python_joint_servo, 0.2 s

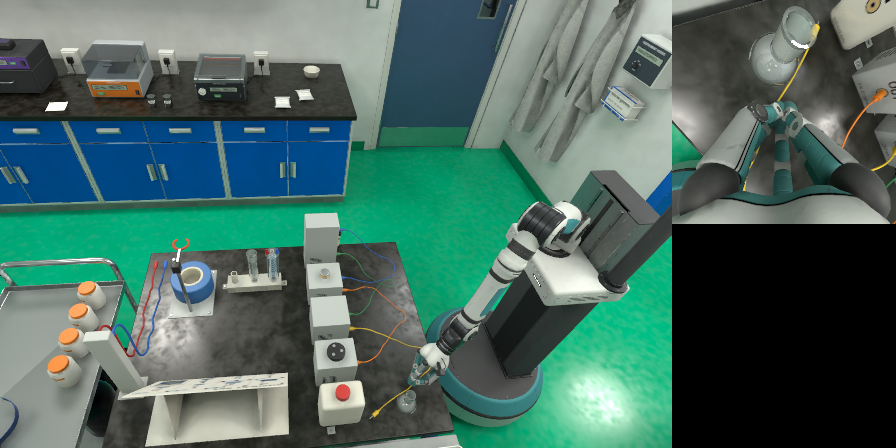R joints -33 55 107 8 -23 104, 607 335 45, 58 31 -75, 24 -95 -20, 3, tips 0 -10 148, 8 -2 151, 1 7 150, -10 8 149, -11 -4 149. Torso joints 727. Base. Camera 1031 849 1330, -14 -69 -71, -99 12 8
arm.servo_j([-0.569, 0.953, 1.871, 0.138, -0.405, 1.813])
arm.gripper.move(0.003)
arm.move_thumb(0.000, -0.010, 0.148)
arm.move_index(0.008, -0.002, 0.151)
arm.move_middle(0.001, 0.007, 0.150)
arm.move_ring(-0.010, 0.008, 0.149)
arm.move_little(-0.011, -0.004, 0.149)
torso.move(0.727)
base.move(0.000, 0.000, 0.000)

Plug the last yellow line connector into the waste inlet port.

arm.servo_j([-0.571, 0.961, 1.865, 0.139, -0.408, 1.815])
arm.gripper.move(0.000)
arm.move_thumb(0.000, -0.005, 0.144)
arm.move_index(0.001, 0.003, 0.147)
arm.move_middle(-0.004, -0.002, 0.145)
arm.move_ring(-0.004, 0.001, 0.144)
arm.move_little(-0.004, 0.000, 0.144)
